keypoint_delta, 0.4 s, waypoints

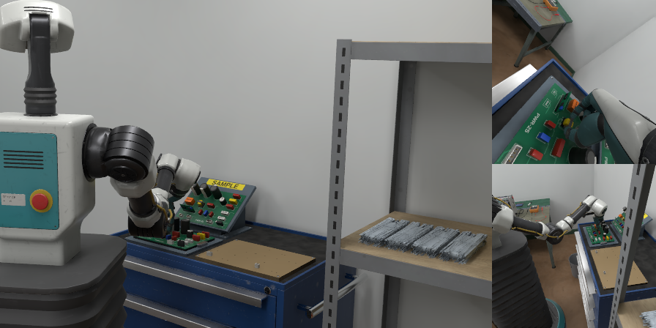R -248 558 1932, 9 98 15, -82 -1 57, 9, tips 16 29 125, 16 61 126, 7 44 65, -10 42 58, -22 42 52. Base. Camera 590, 0 18 98, 100 -3 0

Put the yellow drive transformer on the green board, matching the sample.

R499503499492500506507500496t501509498i501491498m500500500r500500500l500500500 B500500500
